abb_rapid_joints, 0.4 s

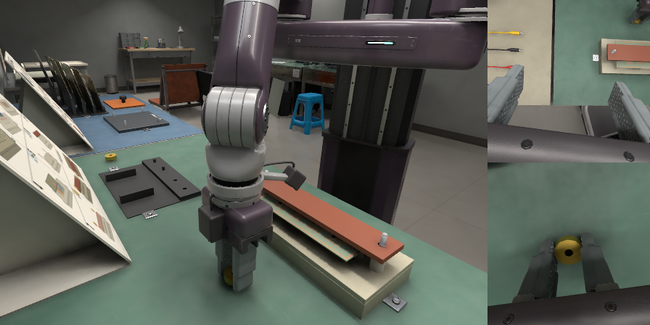R joints -26 76 19 52 0 33 41, 498 24 17, 0 0 -100, 26 96 0, 29. L joints 63 -6 36 117 54 46 50, 301 379 352, 53 -23 -82, -40 -92 0, 94. Torso joints 888. Base. Camera 749 232 324, -73 -56 -39, -62 79 2
T_ROB_R: MoveAbsJ [-25.9,76.3,19.1,51.8,-0.1,32.6,41.4], vmax, fine, tool0;
T_ROB_R: g_MoveTo 28.6;
T_ROB_L: MoveAbsJ [63.1,-6.5,35.5,117.4,54.0,45.6,50.0], vmax, fine, tool0;
T_ROB_L: g_MoveTo 94.0;
Set_torso [888.0];
Set_base [0.0,0.0,0.0];

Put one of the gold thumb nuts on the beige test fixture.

T_ROB_R: MoveAbsJ [-27.5,71.2,20.5,55.7,-0.2,32.4,39.2], vmax, fine, tool0;
T_ROB_R: g_MoveTo 18.2;
T_ROB_L: MoveAbsJ [63.2,-6.5,35.5,117.4,54.0,45.6,49.9], vmax, fine, tool0;
Set_base [-0.1,0.0,0.0];
